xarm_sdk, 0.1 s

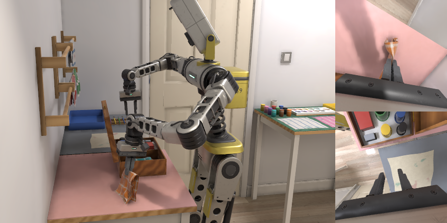R 332 -403 197, -5 0 -100, 100 0 -5, 37. L 417 181 110, 15 2 -99, 97 19 16, 3. Base. Camera 572 1535 716, -22 -94 -25, -98 22 2
right.set_servo_cartesian([332.4, -403.2, 197.2, -177.1, 0.0, 89.9])
right.set_gripper_position(284)
left.set_servo_cartesian([416.9, 180.9, 109.8, 171.0, 0.4, 101.3])
left.set_gripper_position(23)
base.move(0.0, 0.0, 0.0)

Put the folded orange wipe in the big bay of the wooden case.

left.set_servo_cartesian([416.9, 180.7, 109.6, 171.0, 0.4, 101.2])
left.set_gripper_position(46)
base.move(-0.1, 0.0, 0.0)
